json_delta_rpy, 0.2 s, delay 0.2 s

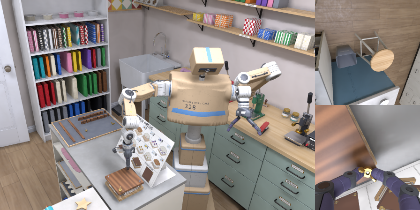R 452 -438 937, 0 0 -100, -98 -18 0, 10, tips 0 -13 146, 0 13 146. L 420 205 1193, 41 7 -91, 68 63 36, 126, tips 0 101 127, 0 -100 130. Base. Camera 1688 -283 2031, -88 0 -48, -3 100 5

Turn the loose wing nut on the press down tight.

{"right": {"position": {"x": 0.5, "y": 0.5, "z": 0.1}, "rotation": {"roll": 0.1, "pitch": 0.0, "yaw": -22.9}, "grip": 0.00}}
